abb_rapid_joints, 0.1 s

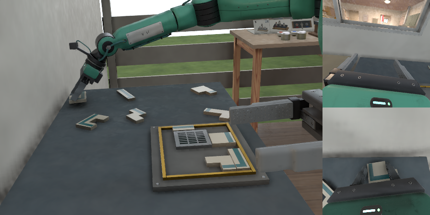R joints 84 32 -102 49 -86 38 5, 894 -326 38, 60 15 -79, 24 -97 -1, 58. L joints -13 29 43 142 -133 54 -1, 461 474 256, 100 4 -7, 4 -100 -7, 110. Torso joints 591. Base. Camera 539 797 414, 4 -93 -36, -100 -3 -5
T_ROB_R: MoveAbsJ [84.4,31.7,-101.9,48.9,-86.5,37.6,4.7], vmax, fine, tool0;
T_ROB_R: g_MoveTo 57.7;
T_ROB_L: MoveAbsJ [-13.3,29.1,43.4,142.3,-133.1,54.4,-0.9], vmax, fine, tool0;
T_ROB_L: g_MoveTo 110.0;
Set_torso [590.9];
Set_base [0.0,0.0,0.0];

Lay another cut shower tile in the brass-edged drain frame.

T_ROB_R: MoveAbsJ [87.5,35.6,-103.9,58.0,-86.9,38.0,5.9], vmax, fine, tool0;
T_ROB_R: g_MoveTo 47.4;
T_ROB_L: MoveAbsJ [-13.4,29.1,43.4,142.3,-133.1,54.4,-0.9], vmax, fine, tool0;
Set_base [0.0,0.2,0.0];
